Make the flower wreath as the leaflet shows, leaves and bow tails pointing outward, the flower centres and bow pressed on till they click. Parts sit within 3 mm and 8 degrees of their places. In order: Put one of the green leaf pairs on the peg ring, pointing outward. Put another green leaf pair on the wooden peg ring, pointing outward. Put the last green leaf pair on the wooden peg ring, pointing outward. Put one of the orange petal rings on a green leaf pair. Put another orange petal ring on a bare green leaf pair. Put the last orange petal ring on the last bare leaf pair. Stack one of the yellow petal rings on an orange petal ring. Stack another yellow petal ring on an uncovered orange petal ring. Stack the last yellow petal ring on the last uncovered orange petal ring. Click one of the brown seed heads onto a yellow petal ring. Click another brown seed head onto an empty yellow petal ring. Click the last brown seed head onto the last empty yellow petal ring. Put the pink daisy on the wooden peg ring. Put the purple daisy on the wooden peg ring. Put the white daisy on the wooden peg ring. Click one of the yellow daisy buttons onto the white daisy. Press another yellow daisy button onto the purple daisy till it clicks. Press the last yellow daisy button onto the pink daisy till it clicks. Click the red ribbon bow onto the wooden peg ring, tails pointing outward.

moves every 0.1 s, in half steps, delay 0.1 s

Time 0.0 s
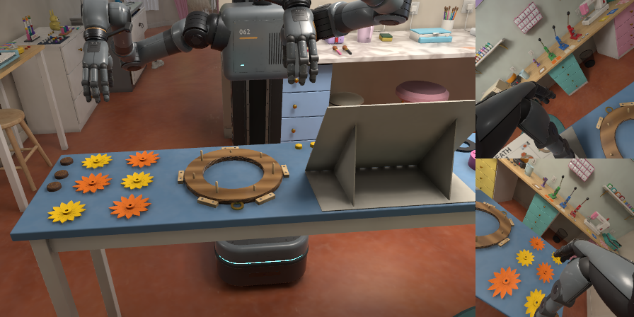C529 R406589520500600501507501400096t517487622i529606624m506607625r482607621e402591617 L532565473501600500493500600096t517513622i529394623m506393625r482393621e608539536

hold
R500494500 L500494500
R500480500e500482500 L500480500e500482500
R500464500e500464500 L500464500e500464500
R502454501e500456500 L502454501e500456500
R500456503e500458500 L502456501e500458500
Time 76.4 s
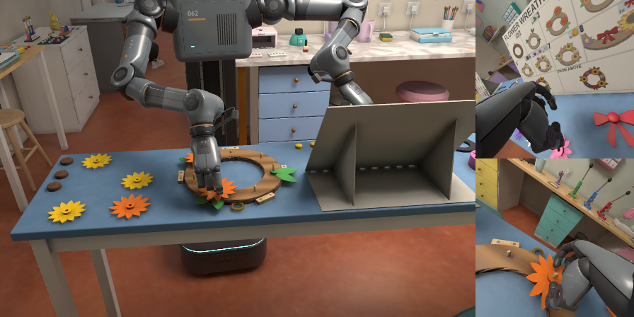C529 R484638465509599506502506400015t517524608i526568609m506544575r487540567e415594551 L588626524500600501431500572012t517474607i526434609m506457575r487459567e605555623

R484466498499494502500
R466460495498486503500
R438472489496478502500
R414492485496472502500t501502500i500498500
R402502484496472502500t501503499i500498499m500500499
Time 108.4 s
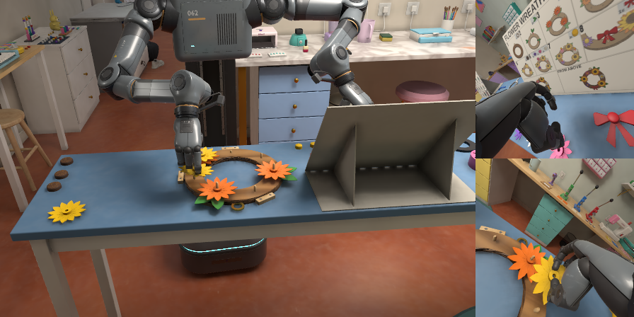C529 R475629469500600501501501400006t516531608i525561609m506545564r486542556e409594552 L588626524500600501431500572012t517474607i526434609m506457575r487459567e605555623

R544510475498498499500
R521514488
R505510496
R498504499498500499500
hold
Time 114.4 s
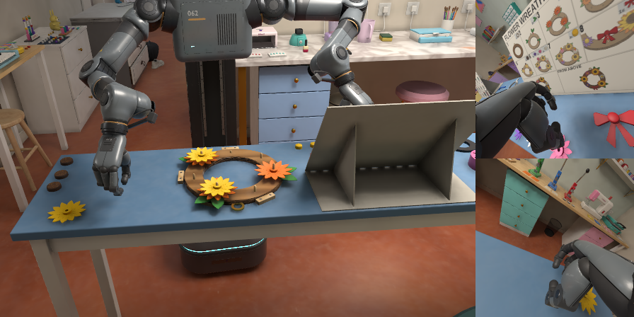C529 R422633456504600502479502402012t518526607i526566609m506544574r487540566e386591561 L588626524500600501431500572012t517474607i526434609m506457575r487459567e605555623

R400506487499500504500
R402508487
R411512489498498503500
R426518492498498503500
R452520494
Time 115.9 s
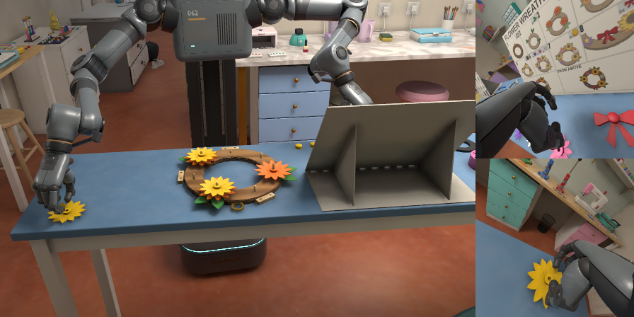C529 R388643452500600500481500402012t518526607i526566609m506544574r487540566e379589565 L588626524500600501431500572012t517474607i526434609m506457575r487459567e605555623

R500522500
R500516500
R500512500
R500508500
hold
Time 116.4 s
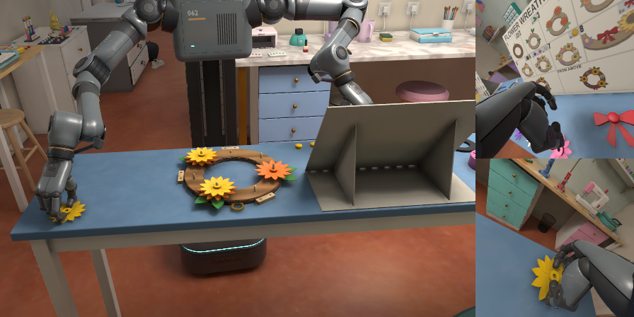C529 R388647452501600500481500402012t518526607i526566609m506544574r487540566e380591565 L588626524500600501431500572012t517474607i526434609m506457575r487459567e605555623

Rt500500501
Rt500502501i500497500
Rt500500501i500495500
R499506502
Rt500499500i500495500
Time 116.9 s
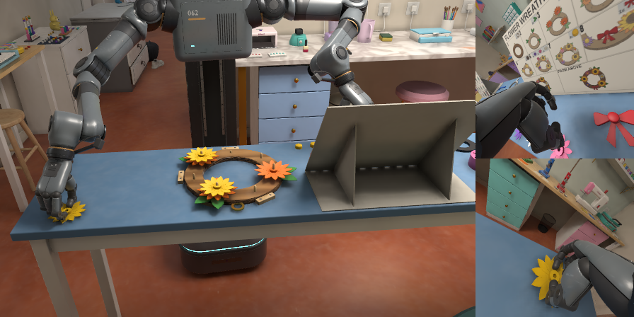C529 R388647452501600500481500402009t517527607i525562609m506544574r487540566e381591565 L588626524500600500431500572012t517474607i526434609m506457575r487459567e605555623

Ri500495500
Ri500498500
Rt500503500i500498499
Rt501507498i500496497m500500497r500500497
Rt501509497i500493496
Rm500500497r500500497
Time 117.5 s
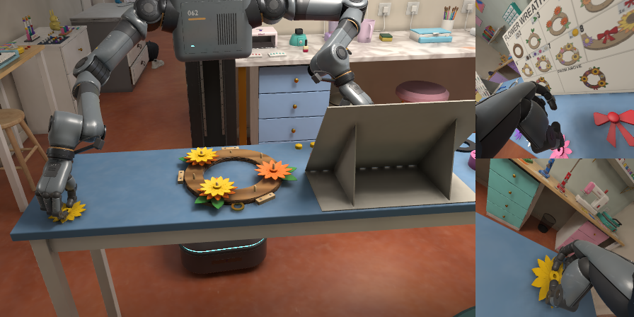C529 R388647452501600500481500402008t517528607i525560609m506544574r487540566e381591565 L588626524500600500431500572012t517474607i526434609m506457575r487459567e605555623

Rm500500497r500500497
Rm500500497r500500497
Rm500500497r500500497
R499504502
R499496502m500500497r500501497
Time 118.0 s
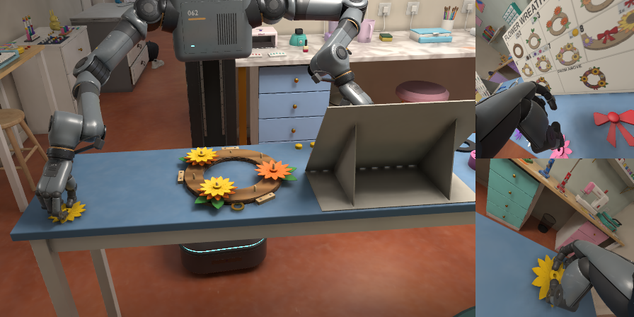C529 R388647452501600500481500402007t517529607i525561609m506544568r487540560e381591565 L588626524500600500431500572012t517474607i526434609m506457575r487459567e605555623

R502482501
R510456503
R527438508t501506498m500501498r500501499e483482502
R554440515e486486502
R580450520
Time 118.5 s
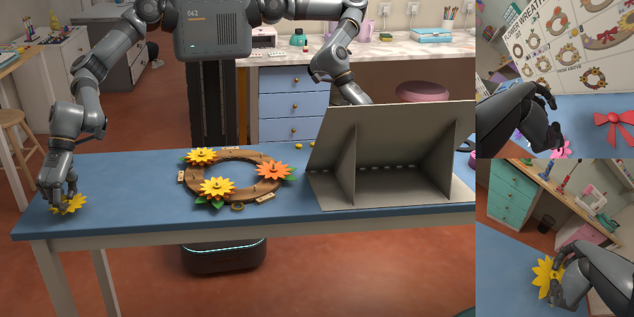C529 R393637453500600500481500402007t517529607i525561609m506544565r487542557e377588566 L588626524500600501431500572012t517474607i526434609m506457575r487459567e605555623

R595466523
R599480524500498500500
R601490525500492500500
R601492525500484500500
R601494525501476498500
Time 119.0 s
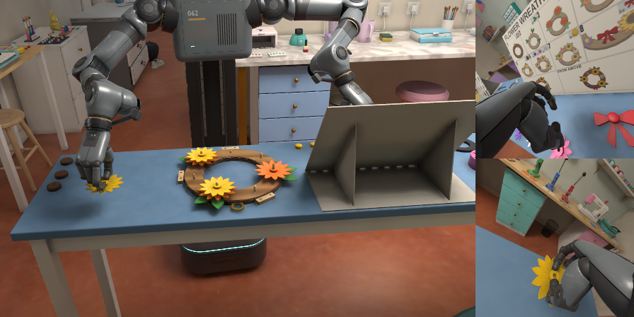C529 R416630459500600499483499401007t517529607i525561609m506545564r487542557e381591565 L588626524500600501431500572012t517474607i526434609m506457575r487459567e605555623

R601496525502472501500e518502486
R601498525502470501500
R601498525501470498500
R601498525501470498500
R598498526500470500500
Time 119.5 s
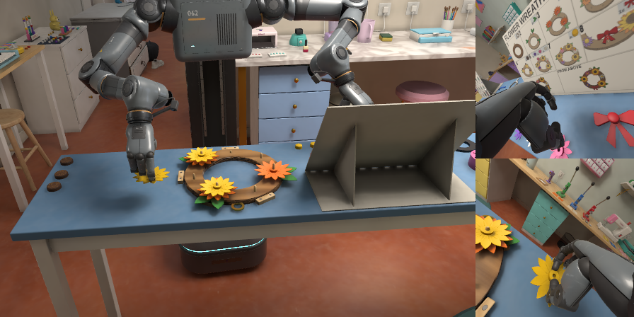C529 R447629467500600500512500401007t517529607i525561609m506545564r487542557e388593561 L588626524500600501431500572012t517474607i526434609m506457575r487459567e605555623

R601496525500470500500
R601496525500470500500
R601496525500470500500
R601498525501470498500e540496477
R601496525501472498500t501508497i499491495m500500499r500501499e544492475
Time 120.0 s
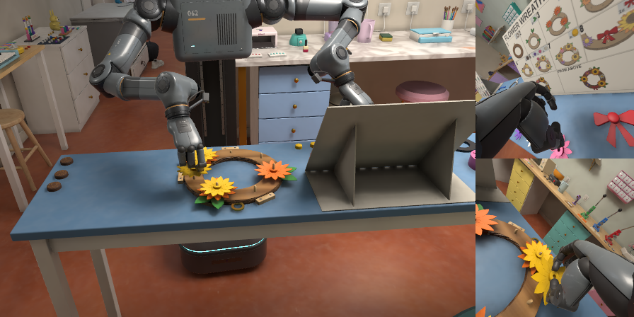C529 R472628473499600500537500407006t517529607i525559609m506545564r487542557e397594556 L588626524500600501431500572012t517474607i526434609m506457575r487459567e605555623

R599496524498476499500
R598498526498486499500
R601498525
R602498527
R600502527
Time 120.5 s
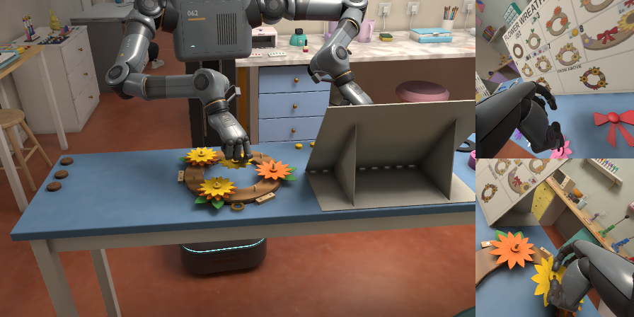C529 R503628481500600500553500415006t516529608i525559609m506545563r486543556e417593550 L588626524500600501431500572012t517474607i526434609m506457575r487459567e605555623

R588506523
R576510519
R549514511
R525514506e516496499
R508510503
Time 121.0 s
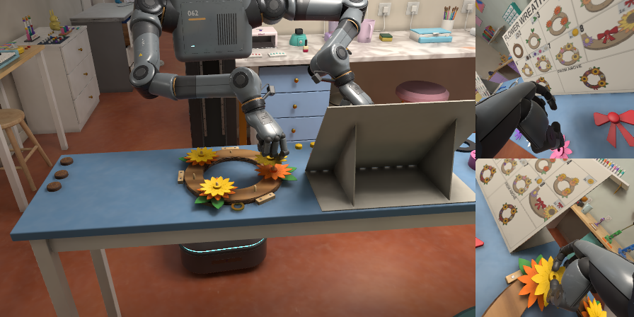C529 R523631486500600500552500415006t516529608i525559609m506545563r486543556e431593549 L588626524500600501431500572012t517474607i526434609m506457575r487459567e605555623

hold
hold
R500500500
R500500500500496500500
R502502501500484500500
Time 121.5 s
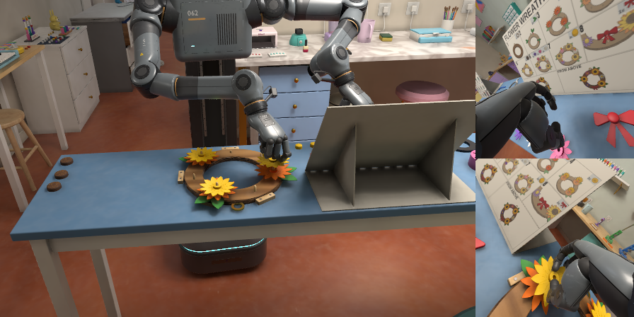C529 R523631486500600500553500415007t516529608i525559609m506545563r486543556e430593549 L588626524500600501431500572012t517474607i526434609m506457575r487459567e605555623

R503502500500474500500
R501502498500474500500
R500502500500478500500
R500504500500484500500t502509496i499491496
R500504500500490500500
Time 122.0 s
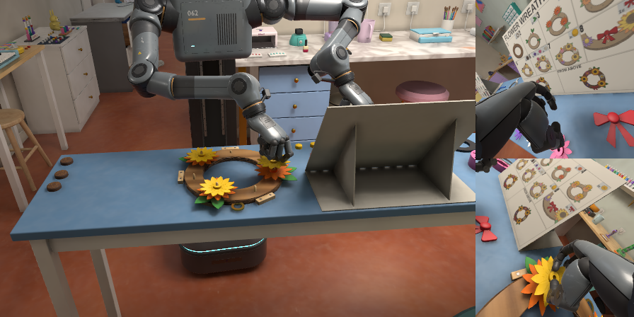C529 R524632486500600500569500428007t516529608i525559609m506545563r486543556e428591548 L588626524500600501431500572012t517474607i526434609m506457575r487459567e605555623

R500504500500494500500
R500504500
R500506500
R500508503
R499510502
